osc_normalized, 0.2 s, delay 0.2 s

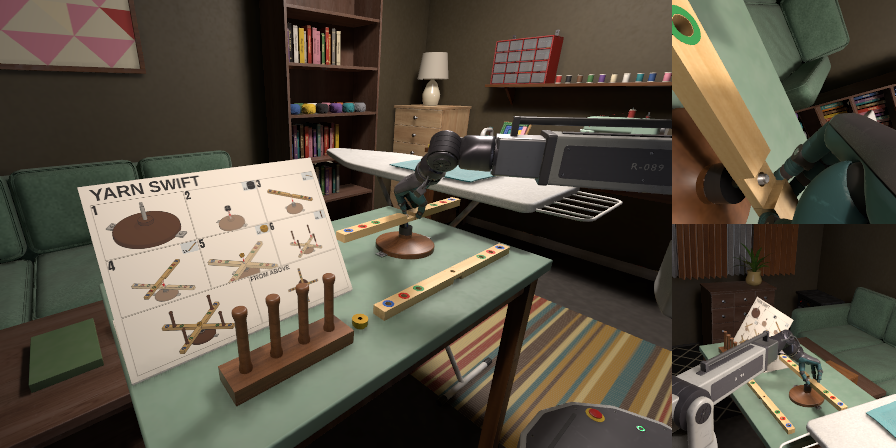R 640 209 95, 5 -42 -90, 100 9 2, 24, tips 16 29 121, 21 69 124, 3 68 124, -13 61 120, -27 61 108. Base. Camera 68 926 400, 73 -58 -36, -62 -79 0

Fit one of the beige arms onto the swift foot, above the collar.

[-0.003, -0.001, -0.042, 0.000, 0.000, 0.000, 0.80, 0.000, 0.000, 0.000, 0.000, 0.000, 0.000, 0.000, 0.000, 0.000, 0.000, 0.000, 0.000, 0.000, 0.000, 0.000, 0.000, 0.000, 0.000]
